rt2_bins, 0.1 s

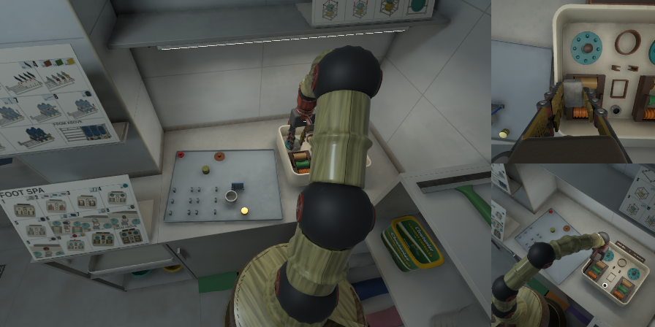R 492 -407 972, 0 1 -100, -35 -94 -1, 35. Base. Camera 39 147 1738, 50 -32 -81, -54 -84 0

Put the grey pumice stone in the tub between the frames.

0 118 113 130 128 128 127 203 128 128 128
